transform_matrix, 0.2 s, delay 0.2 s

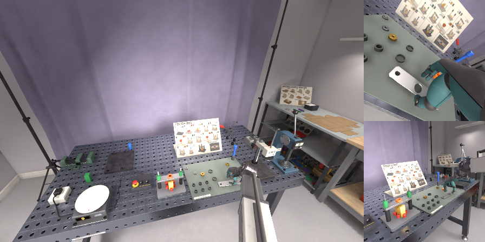R 692 -258 893, -1 1 -100, 100 3 -1, 50, tips 15 15 122, 24 80 123, 6 80 123, -9 31 78, -18 32 70. Base. Camera 44 159 1720, 88 -11 -47, -12 -99 0
matrix: -0.034 0.999 -0.007 0.692 0.999 0.034 0.005 -0.258 0.006 -0.007 -1.000 0.893; gripper: 0.050; thumb: 0.015 0.015 0.122; index: 0.024 0.080 0.123; middle: 0.006 0.080 0.123; ring: -0.009 0.031 0.078; little: -0.018 0.032 0.070
base: 0.000 0.000 0.000

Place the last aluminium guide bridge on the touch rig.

matrix: -0.039 0.999 -0.007 0.692 0.999 0.039 0.006 -0.257 0.006 -0.007 -1.000 0.879; gripper: 0.041; thumb: 0.015 0.019 0.122; index: 0.024 0.076 0.123; middle: 0.006 0.077 0.123; little: -0.018 0.032 0.071
